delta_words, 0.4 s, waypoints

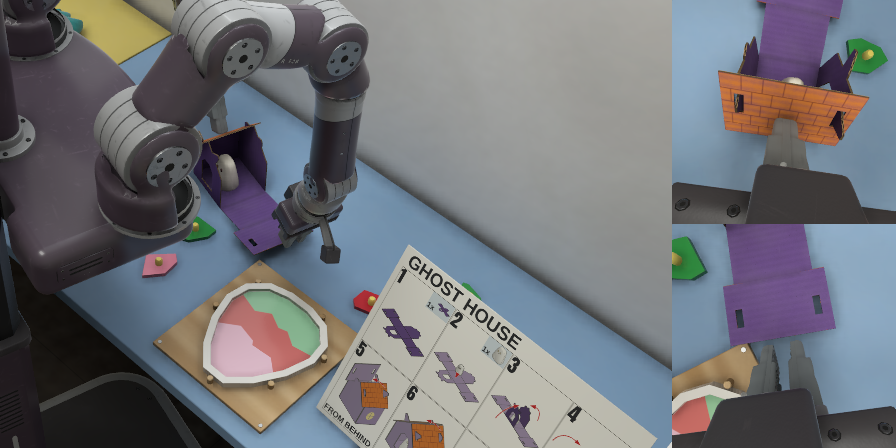R 66 1354 1211, -19 93 31, 84 -1 54, 14. L -69 1319 1422, 23 90 -37, -85 -1 -53, 0. Base. Camera 1419, 8 74 67, 99 -10 0

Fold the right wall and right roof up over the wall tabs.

R right 5 down 1 near 9 tipnear 1 tipright 1 close 14 L right 0 B500500500
